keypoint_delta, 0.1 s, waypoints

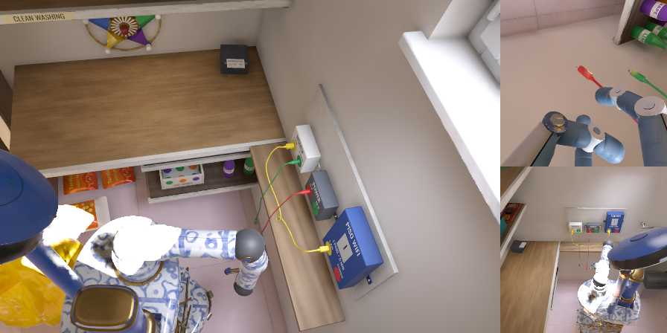R 201 1623 549, 23 71 66, 23 -70 67, 34, tips 0 29 102, 20 12 146, -20 11 146. Base. Camera 2236, 10 85 51, 99 -11 0

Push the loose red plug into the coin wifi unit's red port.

R504511510501504496504497502t500500500i500500500m500500500 B500500500
